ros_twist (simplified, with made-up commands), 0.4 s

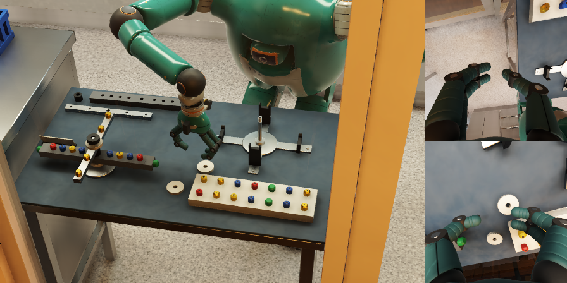R 550 -51 50, 0 0 -100, 5 100 0, 47, tips 0 -33 130, 12 31 130, -12 31 130. L 436 379 150, 0 0 -100, 0 -100 0, 19, tips 0 19 145, 12 -17 146, -12 -17 146. Base. Camera 1757 601 1303, -67 -33 -66, -42 91 -4

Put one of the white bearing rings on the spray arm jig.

right_twist: {linear: {x: 0.001, y: 0.006, z: -0.009}, angular: {x: 0.00, y: 0.00, z: 0.00}}
right_gripper: {position: 0.047}
right_thumb: {thumb_x: 0.000, thumb_y: 0.000, thumb_z: 0.000}
right_index: {index_x: 0.000, index_y: 0.000, index_z: 0.000}
right_middle: {middle_x: 0.000, middle_y: 0.000, middle_z: 0.000}
left_twist: {linear: {x: 0.000, y: 0.000, z: 0.000}, angular: {x: 0.00, y: 0.00, z: 0.00}}
left_gripper: {position: 0.019}
left_thumb: {thumb_x: 0.000, thumb_y: 0.000, thumb_z: 0.000}
left_index: {index_x: 0.000, index_y: 0.000, index_z: 0.000}
left_middle: {middle_x: 0.000, middle_y: 0.000, middle_z: 0.000}
cmd_vel: {linear: {x: 0.000, y: 0.000}, angular: {z: 0.000}}
